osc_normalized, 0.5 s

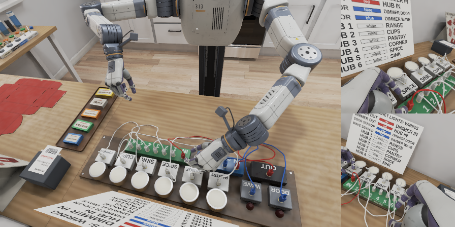R 562 -240 1016, 1 31 -95, 100 -3 0, 13, tips 15 27 124, 15 67 125, 7 43 74, -10 40 66, -21 39 60. L 709 13 893, -24 -66 -71, -94 35 -1, 14, tips 15 -26 124, 15 -67 125, 6 -43 73, -10 -40 66, -21 -39 60. Base. Camera 1011 91 1485, -61 -25 -75, -25 96 -12

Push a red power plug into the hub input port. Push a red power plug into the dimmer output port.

[-0.200, -0.161, -0.063, -0.181, -0.004, -0.004, 0.72, 0.000, 0.000, 0.000, 0.000, 0.000, 0.000, 0.000, 0.000, 0.000, 0.000, 0.000, 0.000, 0.000, 0.000, 0.000, -0.215, 0.386, 0.472, 0.278, -0.047, 0.151, 0.71, 0.000, 0.000, 0.000, 0.000, 0.000, 0.000, 0.000, 0.000, 0.000, 0.000, 0.000, 0.000, 0.000, 0.000, 0.000, 0.000, 0.000, 0.000]
